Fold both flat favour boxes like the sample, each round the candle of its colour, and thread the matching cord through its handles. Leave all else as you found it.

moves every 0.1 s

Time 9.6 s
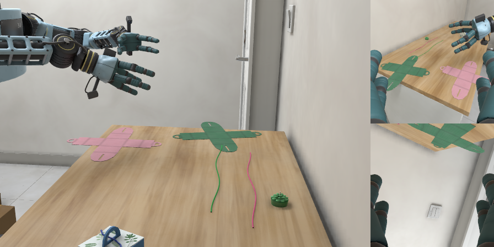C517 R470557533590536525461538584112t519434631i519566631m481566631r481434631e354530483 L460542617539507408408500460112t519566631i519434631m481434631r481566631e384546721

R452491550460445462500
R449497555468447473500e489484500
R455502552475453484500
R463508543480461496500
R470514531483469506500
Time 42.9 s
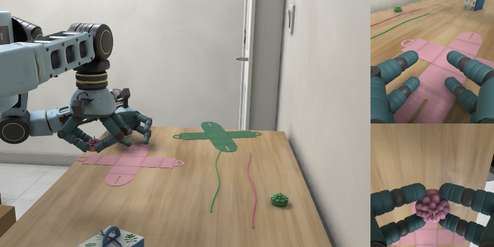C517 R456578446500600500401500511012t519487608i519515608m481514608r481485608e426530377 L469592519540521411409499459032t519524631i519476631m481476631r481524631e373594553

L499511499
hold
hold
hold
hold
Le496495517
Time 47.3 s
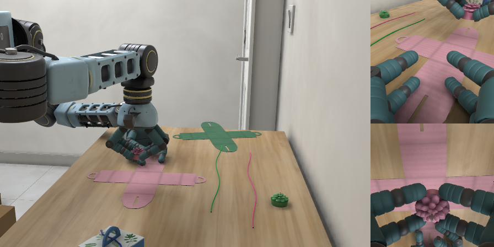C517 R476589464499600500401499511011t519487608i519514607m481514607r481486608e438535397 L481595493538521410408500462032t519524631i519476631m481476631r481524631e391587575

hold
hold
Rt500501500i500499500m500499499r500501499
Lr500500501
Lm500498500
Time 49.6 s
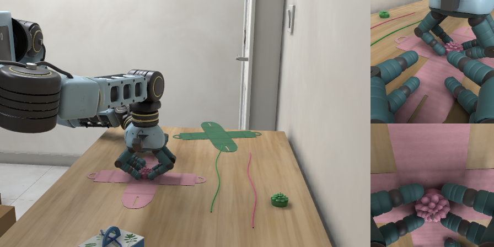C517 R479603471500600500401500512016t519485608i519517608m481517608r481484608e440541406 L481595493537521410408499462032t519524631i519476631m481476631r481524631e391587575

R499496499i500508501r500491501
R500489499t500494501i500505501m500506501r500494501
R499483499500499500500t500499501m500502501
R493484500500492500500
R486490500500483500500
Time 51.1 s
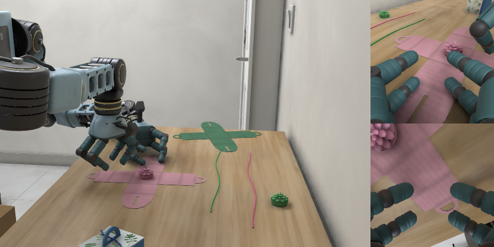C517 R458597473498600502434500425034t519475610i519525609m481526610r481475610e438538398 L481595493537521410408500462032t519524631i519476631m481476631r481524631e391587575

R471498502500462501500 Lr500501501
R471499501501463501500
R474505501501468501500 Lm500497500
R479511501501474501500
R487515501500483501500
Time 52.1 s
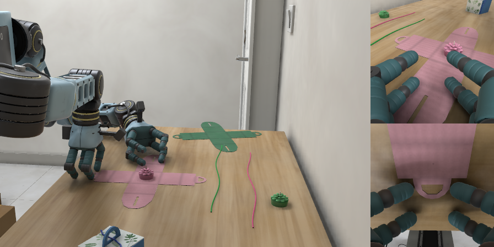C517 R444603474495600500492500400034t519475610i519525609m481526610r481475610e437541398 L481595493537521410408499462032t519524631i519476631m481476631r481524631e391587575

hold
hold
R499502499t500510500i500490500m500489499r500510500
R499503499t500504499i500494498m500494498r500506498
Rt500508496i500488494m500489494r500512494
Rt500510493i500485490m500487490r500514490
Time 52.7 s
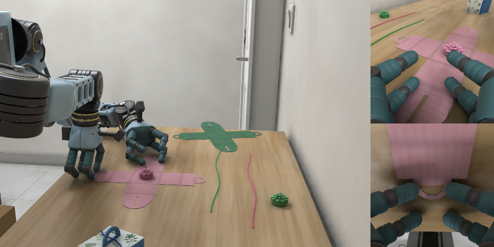C517 R444604474495600500492500400025t519480608i519520608m481518608r481482608e437541398 L481595493537521410408499462032t519524631i519476631m481476631r481524631e391587575

Rt500510494i500485491m500489492r500512492
R500502500m500493497r500507497
Rm500499501r500501501
hold
hold
R500498500500500499500
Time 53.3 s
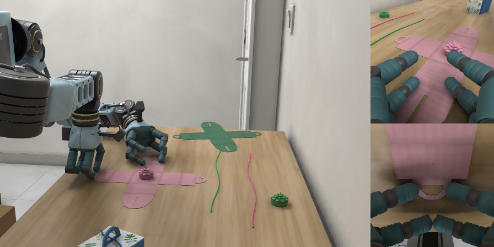C517 R444604474495600500492500400024t519480608i519520608m481508603r481492602e437541398 L481595493537521410408500462032t519524631i519476631m481476631r481524631e391587575

R500493499 L500502499m500499500
R501486500501500503500 Lr500501499
R502481499501501509500t500507496i500489494m500503502r500497502 L499501499
R504479499501501516500t500508496i500487493m500502501r500498501
R506479499501500520500t500509495i500486492m500500501r500499500
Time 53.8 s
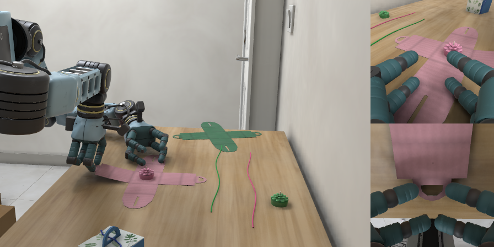C517 R444598474485599501492500400024t519480609i519520609m481510604r481491604e438540398 L481595493538521410408500462032t519524631i519476631m481476631r481524630e391587575

R507479499502500522500t500510495i500485491m500498499r500502499
R508479499502500522500 Lr500500501
R511478499502500521500t500510494
R515478499502500519500
R518478499502501518500
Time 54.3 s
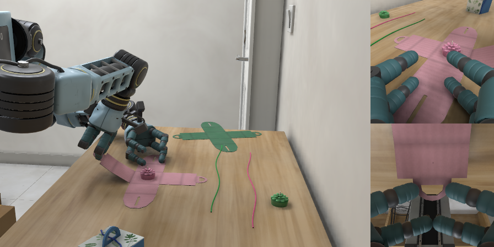C517 R447590474459591503493500400024t519480609i519520609m481508603r481492603e439540402 L481595493538521410408500462032t519524631i519476631m481475631r481524631e391587575

R521479498502501516500
R531480498501500514500e507487525 Lm500501500
R541483497501500512500e509478534
R544489497501500511500t500511494i500483490m500498499r500502499e507480540 Lm500502500r500502500
R540495497501501510500e505488544 Lm500503500
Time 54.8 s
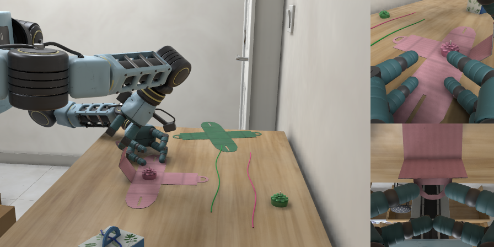C517 R462582473439579505492500400023t519481609i519520609m481508603r481493602e442534413 L481595493538521410408500461032t519524631i519476631m481474631r481523631e391587575

R533501497501501508500 L499502499
R525506497500500505500r500501500
R510509498 L498501499r500502501
R494510499 Lm500503500
R483511500
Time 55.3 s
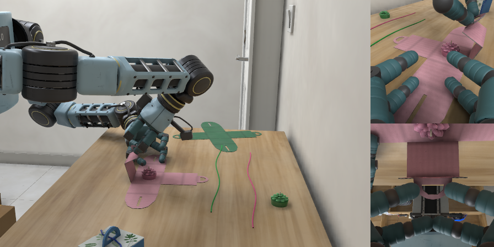C517 R468584472434575505492500400023t519481609i519520610m481507603r481494603e442535426 L481595493538521410408500462032t519524631i519476631m481475632r481524631e391587575

R480511500
R484508500
Ri500484490m500500501 Lm500503499
hold
hold
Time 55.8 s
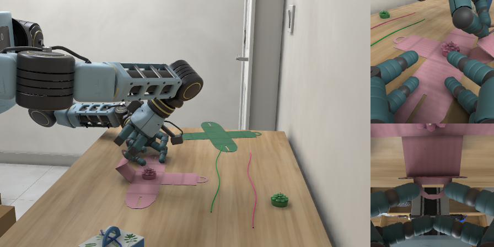C517 R464587473435576505492500400023t519481609i519520610m481508604r481494603e442536420 L481595493538521410408500462032t519524631i519476631m481475631r481524631e391587575

R499500499 Lm500504499
Rt500510494i500485490r500500501 Lr500502500
Rt500509495i500486492m500501500r500498501
Rt500503498i500494496m500507503r500492504
Rt500497500i500502499m500515505r500484505 Lm500504499
Rt500494500i500506500m500516505r500483505
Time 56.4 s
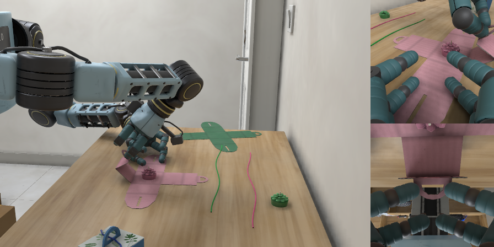C517 R464587472435576505492500400023t519480609i519520609m481514606r481487606e442536420 L481595493538521410408500462032t519524631i519476631m481475631r481524631e391587575

Rt500493501i500507501 Lr500501500
Rt500496501i500507501m500506502 L499502499
Rt500499500i500506501 L499502499
Ri500503501 L499501499
R499498499i500501500
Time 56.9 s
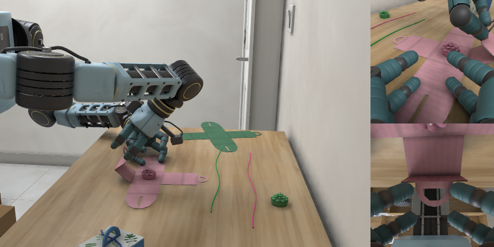C517 R464587472435576505492500400035t519475610i519525610m481525610r481475609e442536420 L481595493538521410408500462032t519524631i519476631m481477631r481525631e391587575

R499494500
R499486499 Lr500499499
R499475499e500483497
R506470498500500499500e501478504 Lm500501499
R519471498500500496500i500500501 Lm500501500
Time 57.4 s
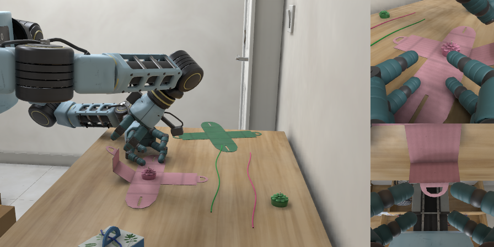C517 R464582472435576505492500400034t519475609i519525610m481525610r481475609e442532419 L481595493538521410408500462032t519524631i519476631m481477631r481525631e391587575

R533484497499500490500i500500501 Lr500498500
R544502496499500482500i500499500
R551518495498500476500i500500499 Lm500501500
R553528494498500472500 L499502499
R554533494498500470500
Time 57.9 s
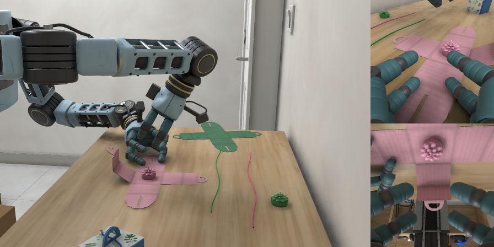C517 R480580471451587504492500400034t519475609i519525610m481525610r481475609e442528428 L481595493538521410408499462032t519524631i519476631m481477631r481525631e391587575

R554535494498500469500 L499501499r500498500
R550534495498500470500
R544530496498500474500 Lm500500501
R532522497498500480500
R519512498499500488500 Lr500498500
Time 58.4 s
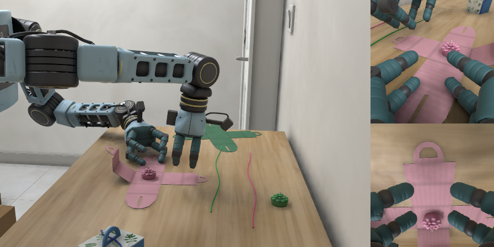C517 R502594469489599501492500400034t519475609i519525609m481525610r481475609e442531430 L481595493537521410408499462032t519524631i519476631m481477631r481524631e391587575

R508505499
hold
hold
Lm500500499
hold
L497501497m500499500
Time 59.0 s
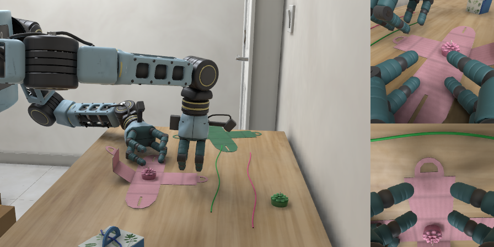C517 R505596469495600501492500400034t519475609i519525609m481525610r481475609e442531430 L481595493537521410408499462032t519524631i519476631m481476631r481524631e391587575

L494501496
L491501494r500499500
L490501492m500501500
L490501491
L491501493m500503499r500502500
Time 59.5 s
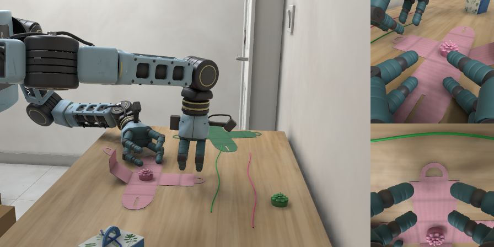C517 R505596469495600501492500400034t519475609i519525609m481525610r481475609e442531430 L478595491538521410408500461032t519524631i519476631m481474631r481522631e389587575

L494501495r500503500
Lm500504499
Lr500504500
Lm500505499
Lr500504501
hold
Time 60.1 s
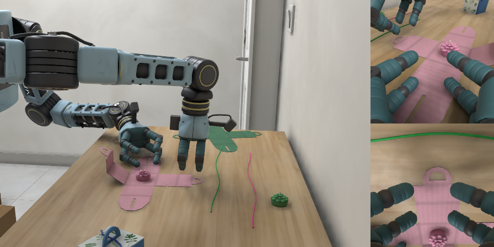C517 R505596469495600501492500400034t519475609i519525609m481525610r481475609e442531430 L477595490538521410408500461032t519524631i519476631m481474631r481523630e388587575

Lm500505499
R497505497 Lm500505500r500503501
R495515495500499500500
R493522494500498500500
R493523494
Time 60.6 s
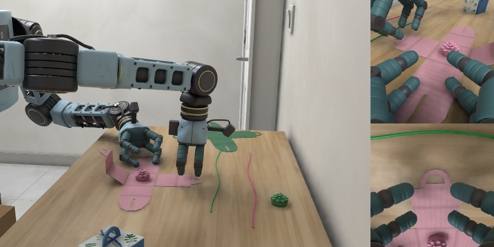C517 R504598468495600500492500400034t519475609i519525609m481525610r481475609e442532428 L477595490538521410408500461032t519524631i519476631m481476631r481525631e388587575

R494517496
R496509497500499499500
hold
Ri500501501 Lr500501500
Rt500499501
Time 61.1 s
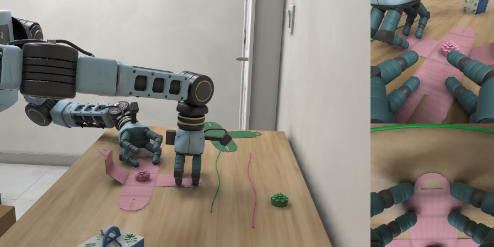C517 R503604467495600500494500400033t519475609i519525609m481525610r481475609e442534426 L477595490538521410408500461032t519524631i519476631m481476631r481525631e388587575

hold
Rt500505501i500495501m500495500r500506500
R499502499t500505500i500495500m500490500r500510500
Rt500505500m500495500r500505500
Rt500505500i500495500m500494500r500505500 Lr500501500
R499503499t500503500i500495500r500503500 Lm500503499
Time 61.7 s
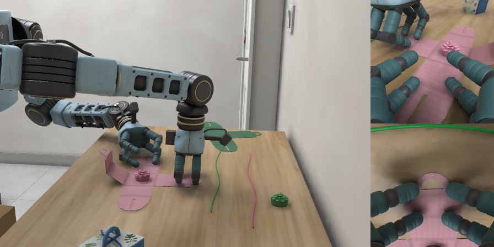C517 R503604467496600500494500400024t519480609i519521609m481517610r481483609e442534426 L477595490538521410408500461032t519524631i519476631m481476631r481525631e388587575

Rt500502499i500497498m500497498r500503498
Rt500505496i500491495m500493495r500507495 Lr500501500
Rt500509494i500486491m500489492r500511492
Rt500509494i500485491m500490492r500510493
Rt500510494m500493496r500507496 Lr500501501
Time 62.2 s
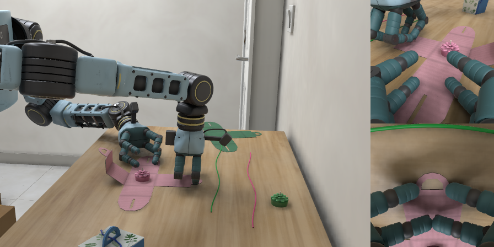C517 R503604467496600500494500400024t519480609i519520609m481506602r481493602e442534426 L477595490538521410408500461032t519524631i519476631m481476631r481524631e388587575

Rm500497499r500503499
R499500499500500498500
R499497499500500494500
R498492499500500489500
R497486499500500486500
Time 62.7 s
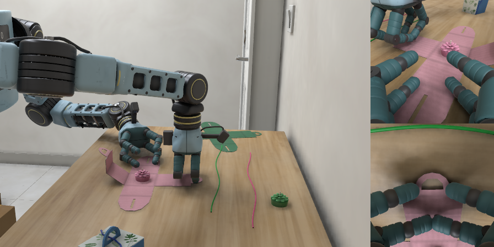C517 R503603467504600499494500400024t519480609i519520609m481506603r481494603e442532422 L477595490537521410408500462032t519524631i519476631m481476631r481525632e388587575

R495483498500500484500 Lm500503499
R494484499499500482500 Lr500500499
R493485499499500480500t500508496i500488493m500502501r500499501
R493486500499500478500t500507497i500490495m500503502r500497502
R490486500500500479500t500507496i500488493m500501501r500499501
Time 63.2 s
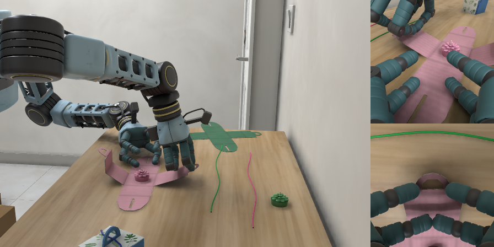C517 R501596467531595497494499400024t519480609i519521609m481508604r481492604e441523410 L477595490537521410408500462032t519524631i519476631m481476631r481524631e388587575

R487485500500500481500t500508495i500487492m500499499r500501499
R483484501500500483500t500509495i500485491m500497498r500503498
R482484501499500483500t500510494i500484490m500496497r500504497 Lm500502500
R475484501499499485500m500497498r500503498
R464485502499499487500 Lr500499500
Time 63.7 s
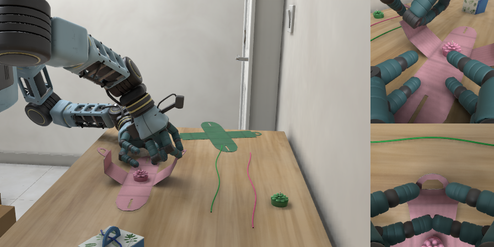C517 R495590468554584497494500400024t519480609i519521609m481506603r481494603e439515404 L477595490537521410408500462032t519524631i519476631m481477631r481525631e388587575

R458488502499500489500i500485490 Lm500501500
R459494502499500490500 Lr500498500
R465501502499500491500 Lm500500501r500498501
R470507502500500493500m500499499r500501499
R481510501
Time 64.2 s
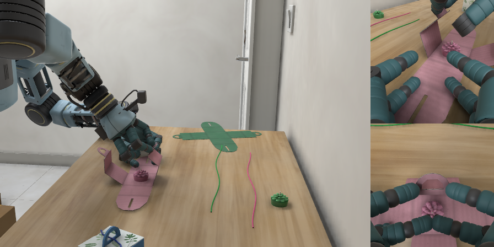C517 R481588468565576496494500400024t519480609i519521609m481506603r481494603e438512402 L477595490537521410408500462032t519524631i519476631m481477631r481524631e388587575

R497511500
R511512499
R519512499t500508495i500487492m500500501r500500501 Lm500499500
R517510499t500505497i500491495m500504502r500496502
R510506499t500505498m500504503r500496503 Lm500499500
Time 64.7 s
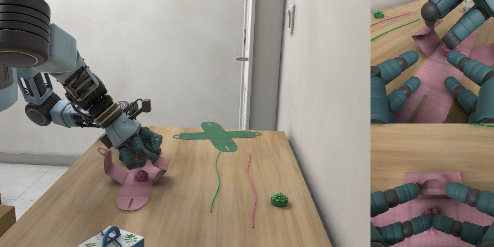C517 R484593468565575496494500400024t519480609i519521609m481508605r481492605e439515403 L477595490537521410408499462032t519524631i519476631m481477631r481524632e388587575

Ri500492496r500496502 Lr500499499
Rm500502501r500498501
L499500499
Lm500499500
Rt500504498i500493497 L499501499
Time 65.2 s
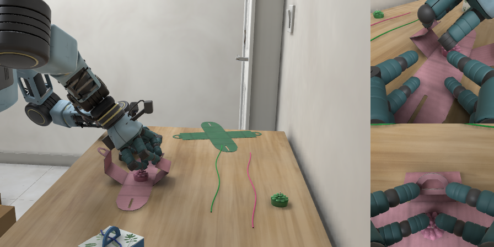C517 R485593468566575496494501400024t519481609i519521609m481511606r481489606e439516403 L477595490537521410408499462032t519524631i519476631m481477631r481524631e388587575

Rt500501499i500498499 Lm500499500
Rt500499500i500501500m500501500r500499500
Rt500496500i500504500m500503500r500497500 Lm500498501
Rt500495500i500505500m500505500r500495500
Ri500503500m500510502r500490502
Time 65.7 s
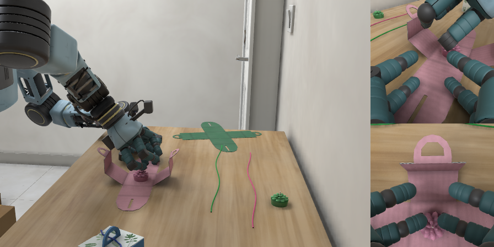C517 R485593468566575496494501400032t519476609i519524610m481514606r481486606e439516403 L477595490537521410408499462032t519524631i519476631m481476631r481524631e388587575

Ri500501500m500510502r500490502
Rm500508502r500492502
Lm500498500
R500496500m500502501r500498501
R500491500
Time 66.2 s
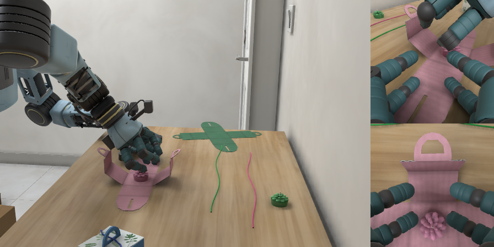C517 R485593468566575496494501400033t519475609i519525610m481523609r481477609e439516403 L477595490538521410408499462032t519524631i519476631m481476631r481524631e388587575

R499480500
R499471497499499500500
R498469486499496500500
R496474474499491500500 Lr500500501
R494484468499480501500
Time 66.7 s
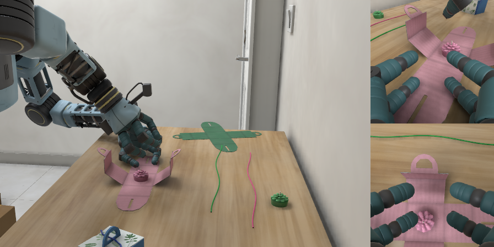C517 R484582464566575500500500400033t519475609i519525610m481524609r481476609e435510397 L477595490537521410408499462032t519524631i519476631m481476631r481524631e388587575

R493492470499470502500e467491446 Lm500498501
R493499476499463503500e464494449
R492502481498460503500e465495457 Lr500500499
R492504484498459503500e468501462 L500499500
R493504484498459503500e472510466 L500497501
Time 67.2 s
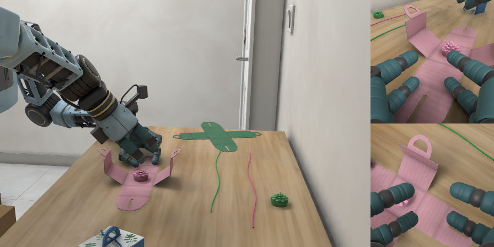C517 R481583455554579530551498414033t519475609i519525610m481524609r481476609e422508377 L477595490537521410408499462032t519524631i519476631m481475631r481524631e388587575

R494505484499459503500e476516471 L500493503
R494504484499458502500e481518477 L500490507r500501500
R495504485499458502500 L500487511m500500499
R495503487499460502500 L500486513m500501499
R495502492500471501500 L499489509
